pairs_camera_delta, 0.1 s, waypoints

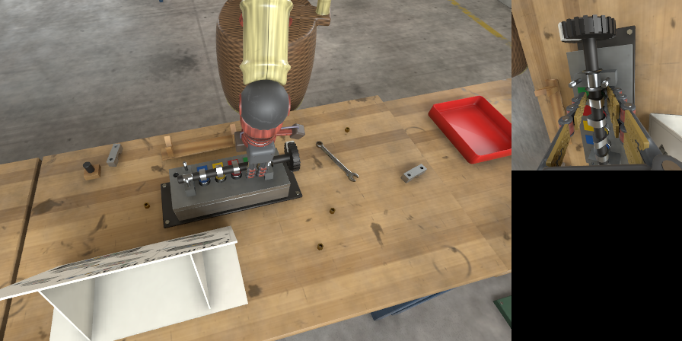R -6 -18 738, -7 32 94, 18 94 -31, 37. Base. Camera 705, -1 -58 -82

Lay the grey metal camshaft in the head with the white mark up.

position x=+1 y=-2 z=-7 rotation rx=+0.7 ry=-0.1 rz=+0.1 | base forward=+1 left=+0 turn_left=+0.0
